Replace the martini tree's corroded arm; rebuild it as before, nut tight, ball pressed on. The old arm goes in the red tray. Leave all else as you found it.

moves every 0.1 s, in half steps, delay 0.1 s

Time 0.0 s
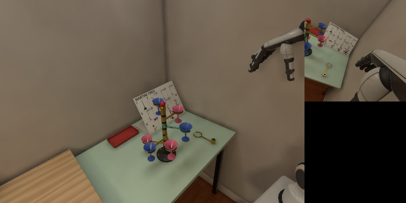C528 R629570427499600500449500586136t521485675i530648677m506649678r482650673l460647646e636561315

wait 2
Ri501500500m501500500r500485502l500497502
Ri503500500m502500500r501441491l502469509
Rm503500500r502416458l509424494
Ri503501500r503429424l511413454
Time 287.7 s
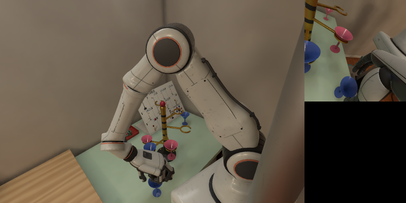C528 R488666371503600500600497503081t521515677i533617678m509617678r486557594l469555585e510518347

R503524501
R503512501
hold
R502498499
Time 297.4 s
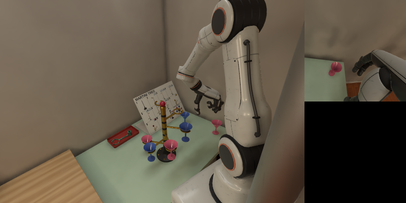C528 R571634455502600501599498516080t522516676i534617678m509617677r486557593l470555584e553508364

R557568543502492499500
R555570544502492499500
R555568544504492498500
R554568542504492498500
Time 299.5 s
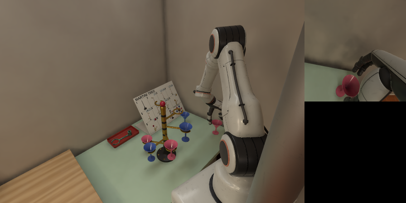C528 R596669476502600501596498529080t522516676i534617678m509617677r486557593l470555584e561526393

R499510498
R499502498
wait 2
Rt500506500i500494500m500495501
Rt500511500i500489500m500489501
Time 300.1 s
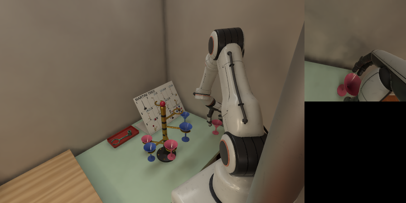C528 R596671476502600501596497529080t522516676i534617678m509617677r486557593l470555584e561528395

Rt500503500i500499500m500499500r500500499l500500499
Rt499500500i500499500m500499500r500500501l501500500
Rt500498500i500497500m500497500
Rt500502500i500496500m500496500r500500499l501500499
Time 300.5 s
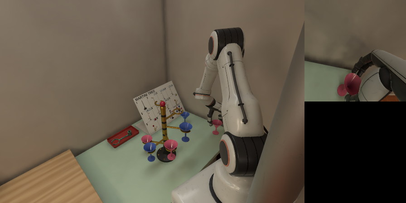C528 R596671476502600501596497529070t521522677i534612678m509612678r486557593l470555584e561528395

Rt500502500i500498500m500498500r500499500l500501500
Rt500505500i500498500m500498500r500499500
Rt500502500
Rr500501498l500500499
R501488497r500501497l500500498
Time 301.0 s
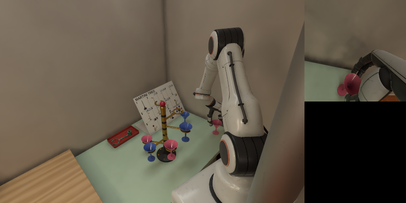C528 R596671476502600501596497529063t521523677i534608678m509608678r486556594l470556584e561528395

R501470497r500501497l501500497
R494450496500498500500r500500498
R484432495500494500500
R464426491500484500500
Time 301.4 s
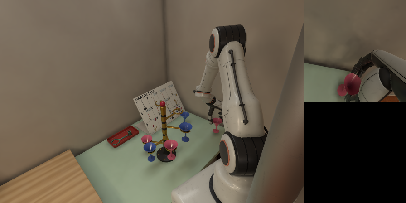C528 R596665476502600502596497530064t521522677i534607678m509607678r486557591l470556582e561525392

R442428486498474501500
R424432482498468501500
R419432480500464500500
R419434480500462500500
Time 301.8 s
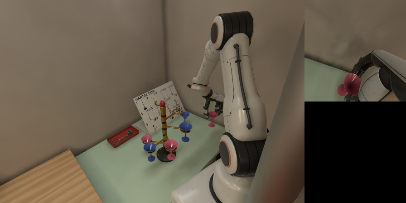C528 R584650473502600502589497545064t521522677i534607678m509607678r486557590l470556581e558515379

R417432481498462501500
R417434481496464502500
R417434481499464503500
R417434481499462503500
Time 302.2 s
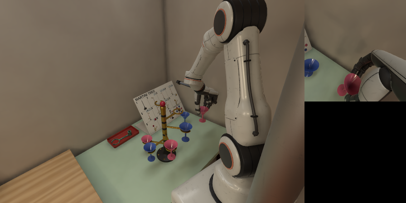C528 R567636469503600502573496568064t521522677i534607678m509607678r486557590l470556581e555507362

R419434480497462504500
R417432481497462504500
R419432480499462503500
R431444483499468503500
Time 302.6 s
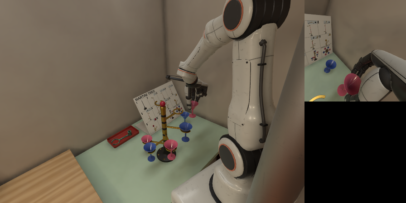C528 R548621465502600502551497586064t521522677i534607678m509607678r486557590l470556581e555503347

R447458488499476503500
R468474494497486504500
hold
R498498501499498503500
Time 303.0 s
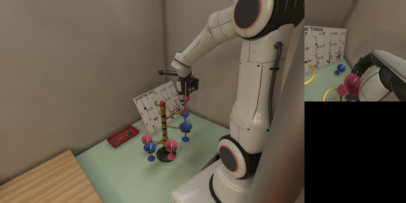C528 R537612461502600502535497594064t521522677i534607678m509607678r486557590l470556581e557502339

hold
hold
hold
hold
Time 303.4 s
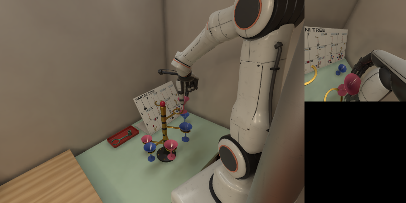C528 R536612462500600502534498594064t521522677i534607678m509607678r486557590l470556581e557502339

R502500499
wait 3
R489502487498500501500
R476506474496500502500
R466510468
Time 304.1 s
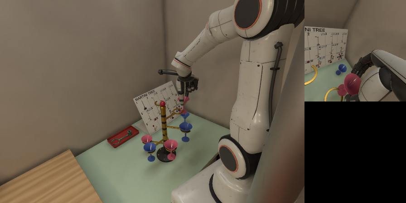C528 R536612461500600501534499594064t521522677i534607678m509607678r486557590l470556581e557502339

R464514467
R472522474
R482528482
R491530491
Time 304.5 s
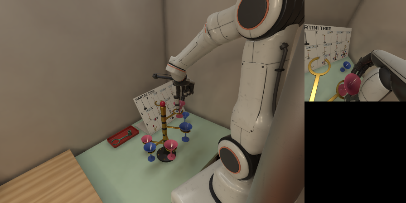C528 R529616454500600501534499594064t521522677i534607678m509607678r486557590l470556581e557502337

R498528496
R499524498
R500516500
R502508499
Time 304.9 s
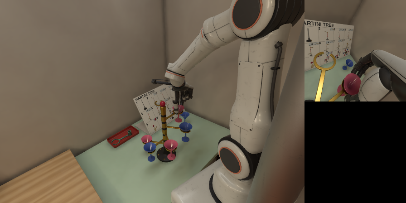C528 R527622453500600500534500594064t521522677i534607678m509607678r486557590l470556581e555502340

hold
Rt500503500i500498500m500498500r500501499
hold
hold
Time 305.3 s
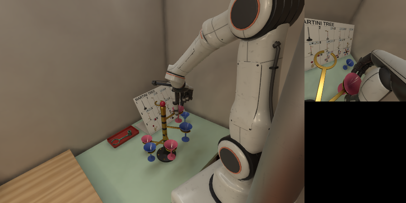C528 R527623453500600500534500594062t521523677i534606678m509606678r486557590l470556581e555502341

Rt500500499i500502500m500502500r500500501
Rt500496500i500507500m500508500r500500503l500500502
Rt500493500i500511500m500511500
Rr500500503l500500503
Rt500496500
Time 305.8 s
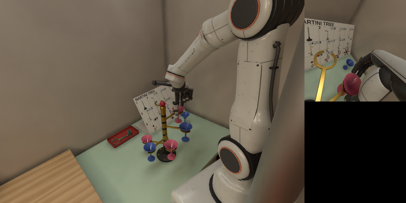C528 R527623453500600500534500594071t521520677i534612678m509613678r486558592l470556583e555502341

hold
hold
R500496500
R500476500
R503454505500498500500
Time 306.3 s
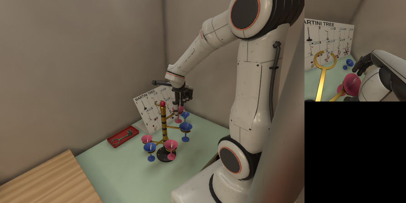C528 R527622453500600500534500594080t521516677i534617678m509617678r486558593l470556585e555502341

R511440522500494500500
R519438542500488500500
R526448565500482500500
R533462584500476500500
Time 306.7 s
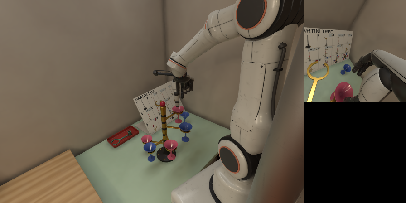C528 R530610460500600500528500596080t521516677i534617678m509617678r486558593l470556585e557502338

R537478593500474500500
R539488597503474501500
R538502595504474500500
R538516591504474500500
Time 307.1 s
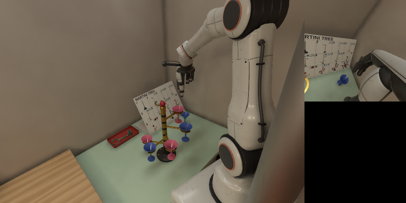C528 R536606480500600499508501600080t521516677i534617678m509617678r486558593l470556585e555504350

R533542580503472501500
R528566566504470500500
R520586546505472502500
R515594530505474502500
